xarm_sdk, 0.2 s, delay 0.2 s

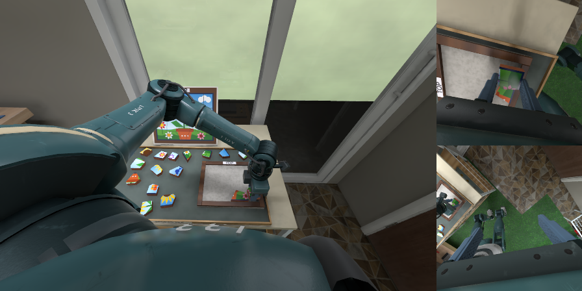R 362 -316 1281, 0 0 -100, 0 -100 0, 110. L 401 83 839, 0 1 -100, -86 -52 0, 42. Base. Head 32 46. Camera 98 43 1369, 59 37 -72, 53 -85 0
right.set_servo_cartesian([361.8, -316.1, 1281.0, -180.0, 0.0, 0.0])
right.set_gripper_position(850)
left.set_servo_cartesian([401.4, 83.2, 838.8, -179.9, 0.6, -58.8])
left.set_gripper_position(327)
base.move(0.0, 0.0, 0.0)
head.move(31.9, 46.0)

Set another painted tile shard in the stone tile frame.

right.set_servo_cartesian([361.7, -316.1, 1281.0, -180.0, 0.0, 0.0])
left.set_servo_cartesian([402.8, 81.4, 837.2, -179.8, 0.5, -59.4])
left.set_gripper_position(251)
base.move(-0.2, 0.1, 0.0)
head.move(31.9, 45.9)
